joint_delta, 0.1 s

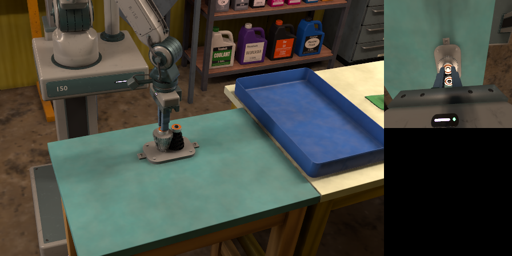R joints 3 34 32 116 -28 38 -45, 472 177 904, 0 1 -100, -100 -4 0, 14. Torso joints 535. Base. Camera 1511 -169 1676, -75 31 -58, 34 94 7

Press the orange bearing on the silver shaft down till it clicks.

R500502498501498497501500 B500500500
